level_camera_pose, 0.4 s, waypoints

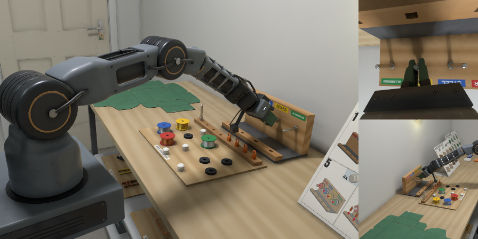R 322 416 1066, 73 64 24, -41 13 90, 8. Base. Camera 1314, 1 37 93, 100 -2 0
R580604517573564524459513590008 B500500500

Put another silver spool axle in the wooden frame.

R583604518573564524459513590000
